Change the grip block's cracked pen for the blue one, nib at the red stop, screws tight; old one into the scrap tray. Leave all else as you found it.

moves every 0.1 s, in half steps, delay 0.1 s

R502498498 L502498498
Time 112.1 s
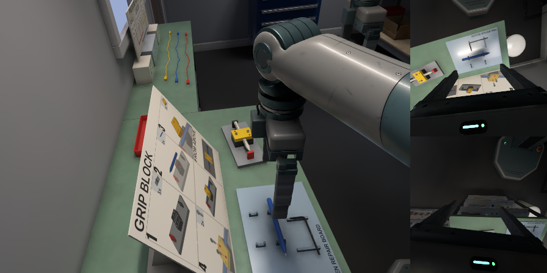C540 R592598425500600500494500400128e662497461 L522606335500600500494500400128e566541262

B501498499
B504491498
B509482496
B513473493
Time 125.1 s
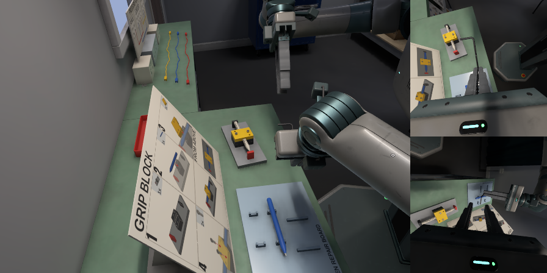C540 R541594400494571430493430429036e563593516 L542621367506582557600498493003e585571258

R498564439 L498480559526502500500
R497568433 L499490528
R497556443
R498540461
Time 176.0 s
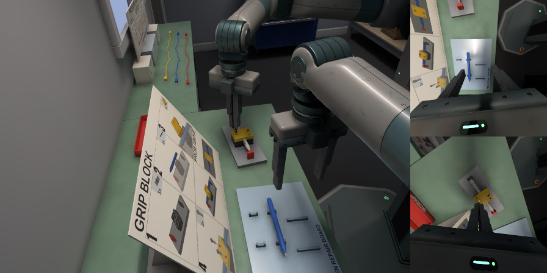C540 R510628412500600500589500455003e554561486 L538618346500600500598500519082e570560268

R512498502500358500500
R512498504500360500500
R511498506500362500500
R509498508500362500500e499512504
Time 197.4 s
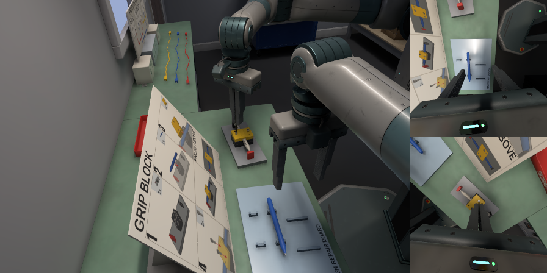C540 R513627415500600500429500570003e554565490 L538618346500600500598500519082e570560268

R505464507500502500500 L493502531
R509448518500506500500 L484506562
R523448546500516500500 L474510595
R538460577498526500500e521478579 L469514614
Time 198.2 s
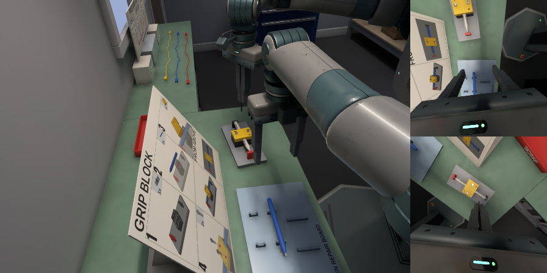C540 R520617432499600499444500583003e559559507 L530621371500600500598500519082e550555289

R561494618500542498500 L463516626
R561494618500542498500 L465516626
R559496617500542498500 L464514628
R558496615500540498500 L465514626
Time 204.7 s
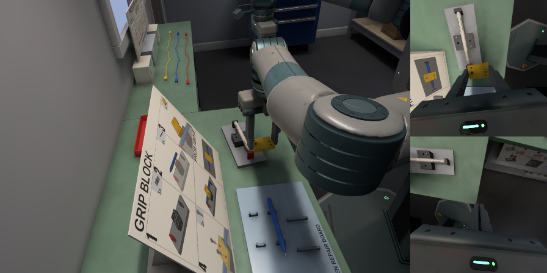C540 R540615473500600500491500600003e583559545 L529634393499600501598501519059e537558308

L528546456
L516560478
L506564491
L504554499
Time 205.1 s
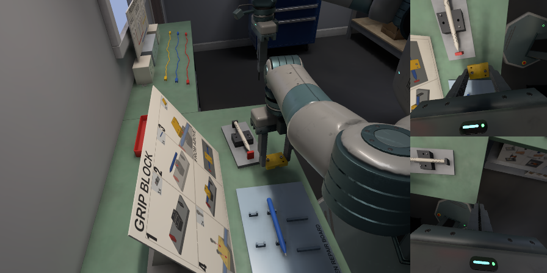C540 R540615473500600500491500600003e583559545 L535641383500600500598500519059e541563299

L502538500
hold
L502506500
hold
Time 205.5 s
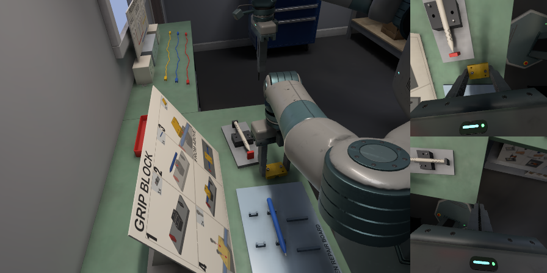C540 R540615473500600500491500600003e583559545 L535649383500600500598500519059e540567299

L502500500500500500521
hold
L502498500
hold
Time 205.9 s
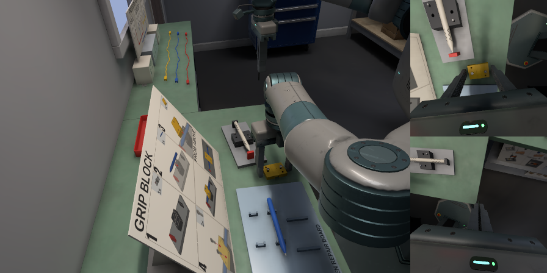C540 R540615473500600500491500600003e583559545 L535650383500600500598500519080e540568299

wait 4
L502498502
hold
hold
hold
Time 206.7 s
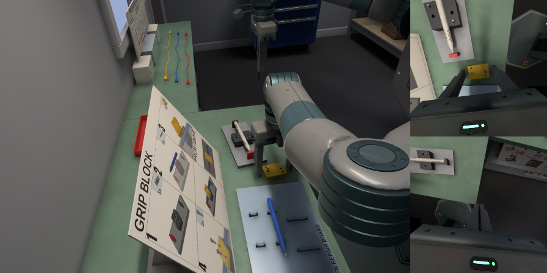C540 R540615473500600500491500600003e583559545 L535649383500600500598500519080e540568300

L502466500
L502434500e504462503
L499404508e505440505
L497398518e499442516
L485412540e487450540
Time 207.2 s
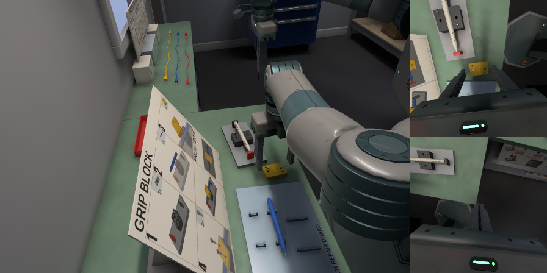C540 R540615472500600500491500600003e583559545 L535641383500600500598500519080e541562299

L473434562
L461464589
L454482608
L450494617
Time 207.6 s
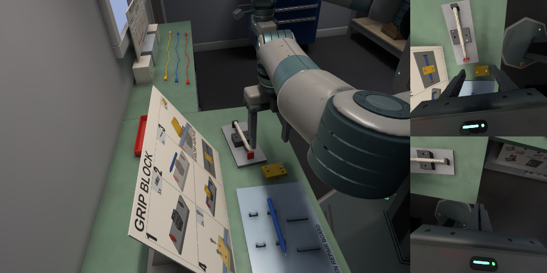C540 R540615473500600500491500600003e583559545 L530628393500600500598500519080e537555308

L447498621500500502460
L447498621500500502460
R502498498 L448498619502500502467e473498623
L454498604
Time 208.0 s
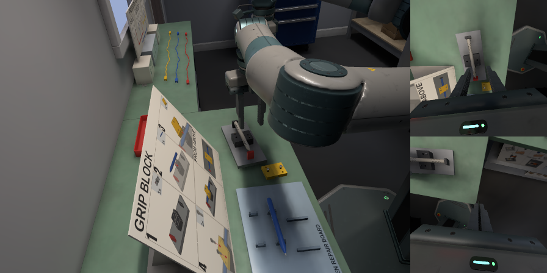C540 R540615473500600500491500600003e583559545 L521628414501600499598500519040e530554330

L464500583
L478500549
hold
L497498504
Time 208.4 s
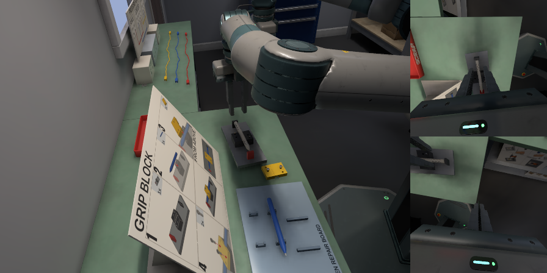C540 R540615473500600500491500600003e583559545 L514628429501600499598500519029e527554346

hold
hold
hold
hold
hold
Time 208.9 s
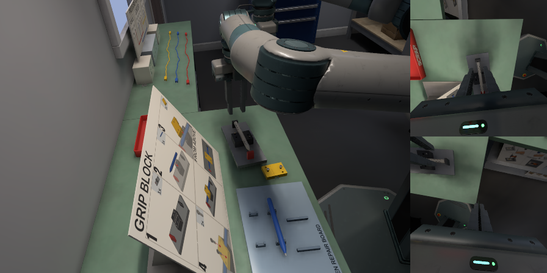C540 R540615473500600500491500600003e583559545 L513627430500600500598500519029e527554346

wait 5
L501522496
L501546494
L501566494
L501566494
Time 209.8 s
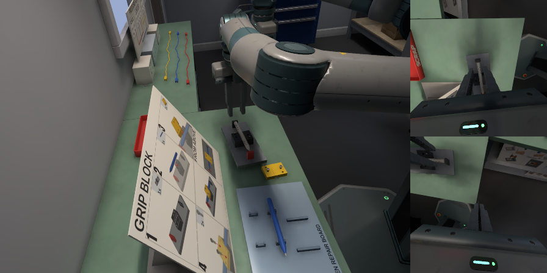C540 R540615473500600500491500600003e583559545 L513631430500600500598500519029e527556346

L503554496
L502538498500500500500
hold
L502508500
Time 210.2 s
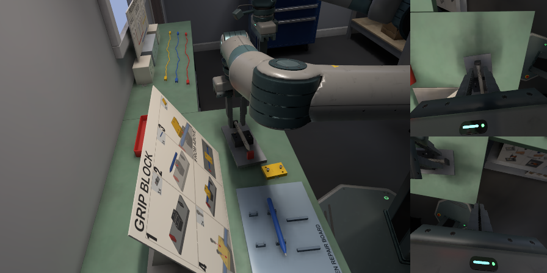C540 R540615473500600500491500600003e583559545 L513641429500600500598500519029e526562346

hold
L502498498500500500470
hold
hold
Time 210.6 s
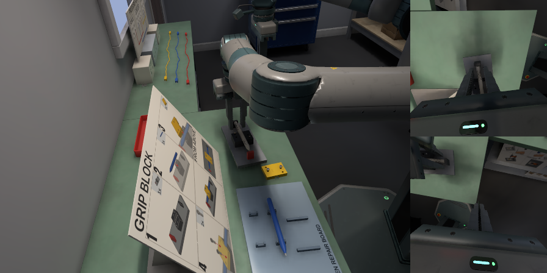C540 R540615473500600500491500600003e583559545 L513642429500600500598500519027e526563346

L500498498
hold
hold
L500476498
L498450500
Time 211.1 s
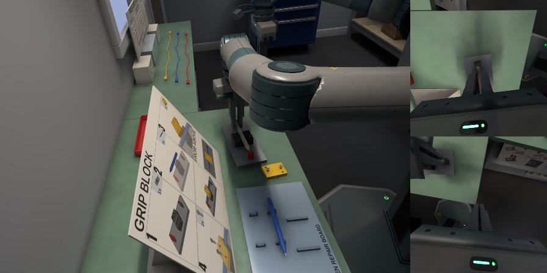C540 R540615473500600500491500600003e583559545 L513642429500600500598500519010e526563346

L489426506499500504500
L475422514499502506500
L446440530498504510500
L420464543500504514500
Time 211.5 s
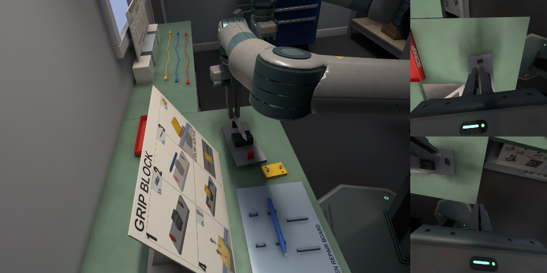C540 R540615473500600500491500600003e583559545 L510631431498600500598502518010e526557347

L400484554499504520500e500492571
L389492556498506524500e501498577
L384494553498506526500e503504580
L381496547498506526500e505508578
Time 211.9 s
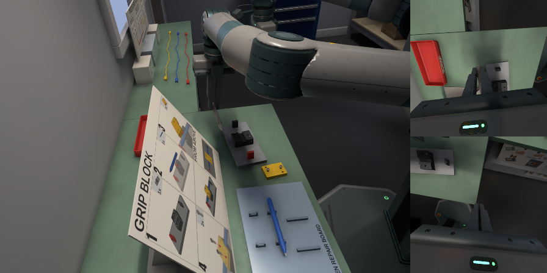C540 R540615473500600500491500600003e583559545 L493628440488599499598512515010e526555358

L378496540500508526500
L377496532500508526500
L374498524497508528500
L372498515497506528500
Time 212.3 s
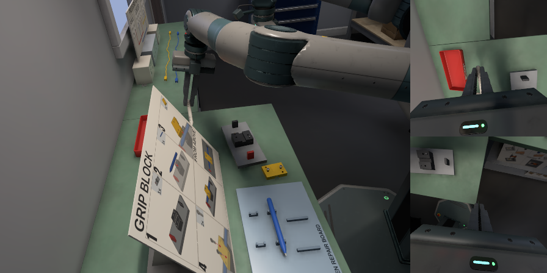C540 R540615473500600500491500600003e583559545 L471627447474597498596526511010e527556370

L369496506497506528500
L370494501497506528500
L387494497498506526500
L411496497496506522500
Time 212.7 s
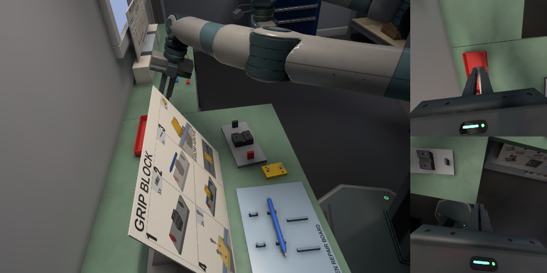C540 R540615473500600500491500600003e583559545 L449627448461592498592539507010e529560382

L446496497
L476498496499502508500
L494498497
hold
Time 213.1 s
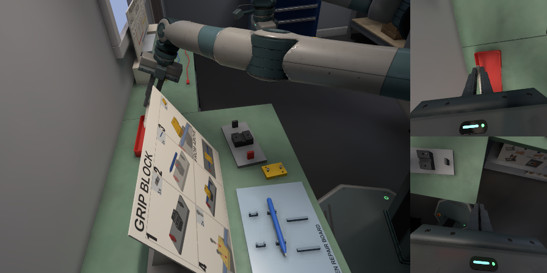C540 R540615473500600500491500600003e583559545 L439627448454589497589546504010e531564389

hold
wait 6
L505498495
hold
hold
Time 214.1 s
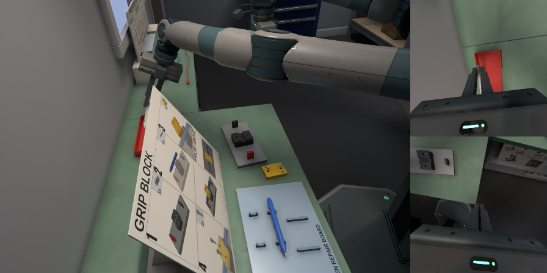C540 R540615473500600500491500600003e583559545 L439627448453588497588547504010e531564389

hold
hold
L499528496
L495558495502502500500
L495584495
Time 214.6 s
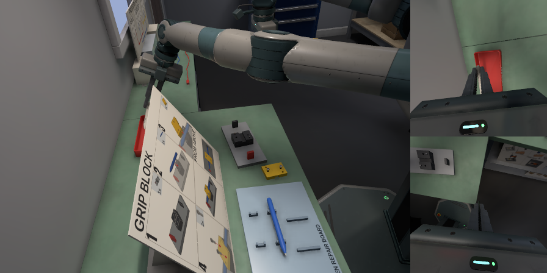C540 R540615473500600500491500600003e583559545 L439629448454589497588546504010e530564389

L496586497502504502500
L500572498500502502500
L503552496
L505526497
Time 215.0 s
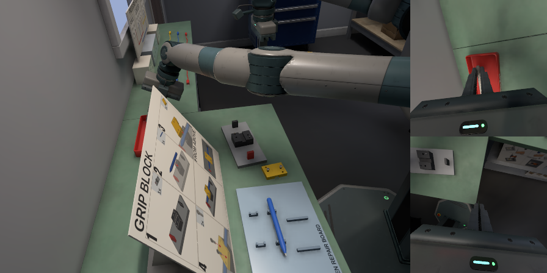C540 R540615473500600500491500600003e583559545 L438644448453588498588547503010e530573389

L505512497
hold
L503498496500500500510
hold
